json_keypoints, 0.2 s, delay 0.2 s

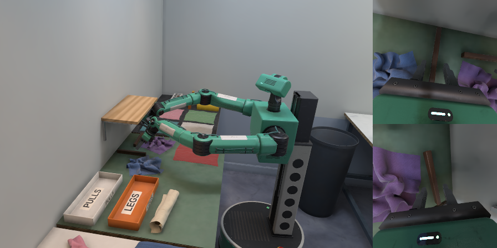R 871 -160 874, 52 -3 -86, 85 -8 52, 42. L 859 34 869, 57 -8 -82, -12 -99 1, 44. Base. Camera 522 1705 1754, 3 -92 -39, -100 -5 5
{"right": {"points": [809.1, -156.5, 976.7, 844.8, -157.5, 858.1, 897.6, -162.5, 890.2]}, "left": {"points": [790.2, 42.9, 967.3, 854.7, 1.9, 869.3, 862.6, 65.4, 868.9]}, "base": [0.0, 0.0, 0.000]}

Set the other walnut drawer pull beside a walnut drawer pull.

{"right": {"points": [825.8, -160.2, 957.8, 861.5, -160.7, 839.1, 914.4, -164.8, 871.2]}, "left": {"points": [813.1, 38.0, 946.0, 878.0, -3.0, 848.4, 885.9, 60.5, 848.0]}, "base": [0.1, 0.0, 0.000]}
